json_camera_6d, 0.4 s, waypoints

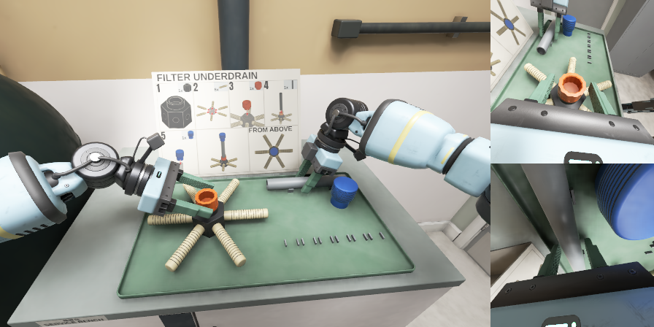R 160 51 611, -33 78 53, 9 59 -80, 46. L -81 74 468, 88 33 34, 8 60 -80, 66. Base. Head -6 37. Camera 428, 0 -80 -60
{"right": {"position": [0.160, 0.051, 0.611], "rotation": [0.938, 0.222, 0.266, 0.089, 0.589, -0.803], "gripper": 0.046}, "left": {"position": [-0.081, 0.074, 0.468], "rotation": [0.468, -0.729, -0.500, 0.079, 0.598, -0.798], "gripper": 0.066}, "base": [0.000, 0.000, 0.000], "head": [-0.099, 0.641]}

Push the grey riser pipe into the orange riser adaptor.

{"right": {"position": [0.160, 0.051, 0.611], "rotation": [0.938, 0.222, 0.266, 0.088, 0.590, -0.803], "gripper": 0.022}, "left": {"position": [-0.081, 0.074, 0.469], "rotation": [0.468, -0.729, -0.500, 0.079, 0.598, -0.797], "gripper": 0.043}, "base": [0.000, 0.000, 0.000], "head": [-0.098, 0.641]}
